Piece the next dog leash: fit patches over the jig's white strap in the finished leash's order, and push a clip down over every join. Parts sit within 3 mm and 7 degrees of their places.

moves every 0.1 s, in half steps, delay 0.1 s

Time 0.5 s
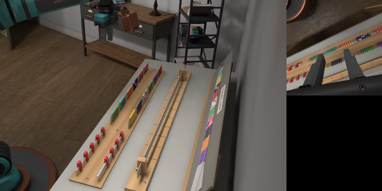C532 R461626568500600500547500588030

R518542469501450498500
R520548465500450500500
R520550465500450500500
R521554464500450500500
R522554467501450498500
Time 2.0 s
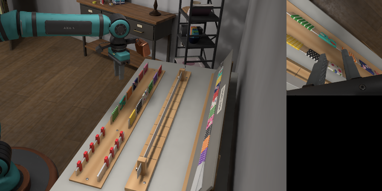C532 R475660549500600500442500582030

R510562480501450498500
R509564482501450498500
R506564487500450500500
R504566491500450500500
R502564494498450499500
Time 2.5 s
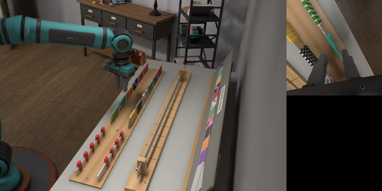C532 R478674546500600500417500555030

R499562497500452500500
R498554499500462500500
R497546501500476500500
R497536501
R496526499
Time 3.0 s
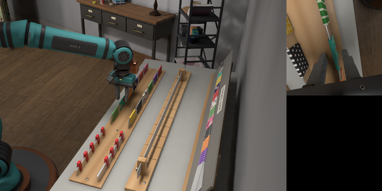C532 R478687545500600500405500530030

R497516501
R498506499
hold
hold
hold
hold
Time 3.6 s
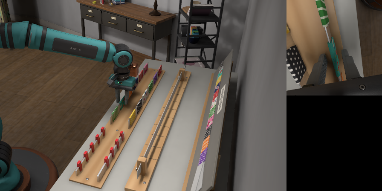C532 R478690545500600500404500530030

R497496501
R496494499
hold
R496494499
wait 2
R497498501500500500470
hold
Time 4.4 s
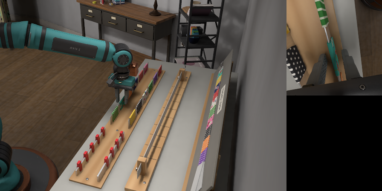C532 R478689545500600500404500530029

hold
hold
R496492499
R496468499
R497436501
R502400504
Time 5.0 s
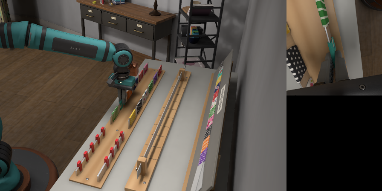C532 R478689545500600500404500530006

R516386513
R547400533
R580432557
R605464573
R614486582
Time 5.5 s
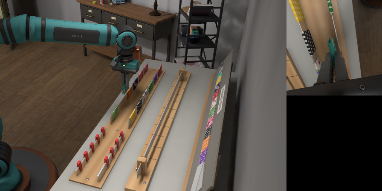C532 R484669550500600500404500530006

R616494583
R616498583501500498500
R616498583
R616498583
R616498583
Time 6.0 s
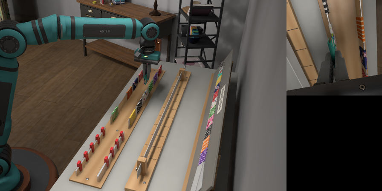C532 R508668567500600500405500530006

R617498581
R615498580
R614498582
R612500581
R607506577
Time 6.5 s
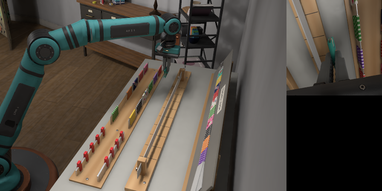C532 R532667585500600500405500530006

R588516562
R561522545
R532518524
hold
hold
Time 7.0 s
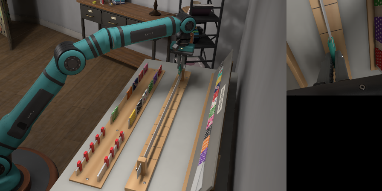C532 R549671598500600500404500530006

hold
R498508499
R500520500
R500538500
R499550502
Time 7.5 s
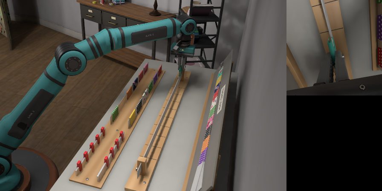C532 R550673598500600500404500530006

R497556501
R497550501
R497532501
R497514501
hold
